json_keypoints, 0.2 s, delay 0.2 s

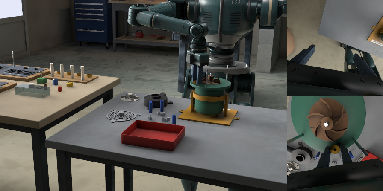R 435 -69 165, 0 -1 -100, 80 60 0, 28. L 299 373 310, 0 0 -100, 0 -100 0, 110. Base. Camera 2080 114 599, -93 -23 -29, -24 97 0
{"right": {"points": [435.0, -67.8, 285.4, 415.7, -83.2, 165.5, 454.3, -54.0, 165.3]}, "left": {"points": [298.3, 372.9, 429.7, 298.7, 308.0, 309.7, 298.4, 438.0, 309.8]}, "base": [0.0, 0.0, 0.000]}

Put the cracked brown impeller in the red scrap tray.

{"right": {"points": [435.2, -67.8, 287.4, 409.5, -87.9, 167.6, 460.5, -49.4, 167.3]}, "left": {"points": [298.5, 372.9, 429.8, 298.8, 308.0, 309.7, 298.5, 438.0, 309.8]}, "base": [0.1, 0.0, 0.000]}
